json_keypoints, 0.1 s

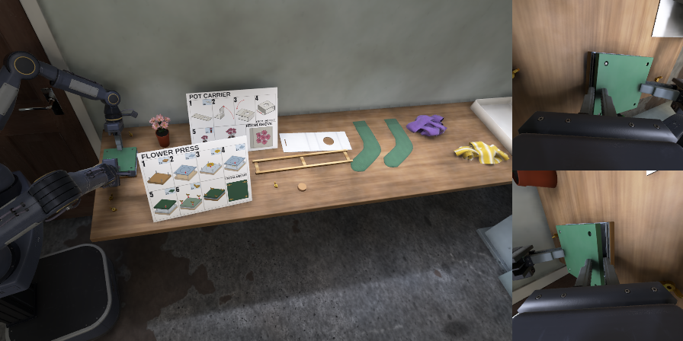R 467 172 56, 14 64 -75, -16 -74 -66, 21. L 497 306 58, -10 -46 -88, -18 -86 47, 12. Base. Camera 615 -766 1172, 30 53 -79, 92 -38 9
{"right": {"points": [450.4, 94.6, 146.5, 470.4, 186.8, 69.5, 463.7, 156.6, 42.6]}, "left": {"points": [509.4, 361.3, 164.0, 494.3, 291.8, 66.0, 500.2, 319.7, 50.6]}, "base": [0.0, 0.0, 0.000]}

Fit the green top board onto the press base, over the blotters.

{"right": {"points": [451.3, 97.5, 146.7, 472.5, 193.1, 73.2, 464.6, 157.5, 40.8]}, "left": {"points": [508.7, 357.7, 163.0, 491.5, 280.5, 69.8, 500.1, 320.9, 46.7]}, "base": [0.1, -0.1, 0.000]}
